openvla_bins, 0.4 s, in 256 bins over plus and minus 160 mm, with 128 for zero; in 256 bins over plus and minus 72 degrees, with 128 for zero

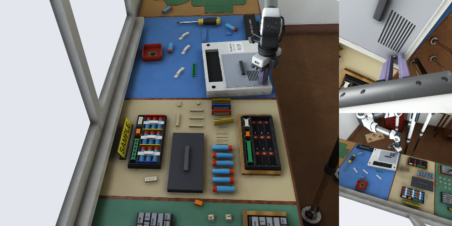R 355 -128 1340, 7 72 69, 74 -50 45, 13. Base. Camera 1679, -8 -72 -69

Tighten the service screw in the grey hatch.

127 128 128 121 62 64 30 128 128 128
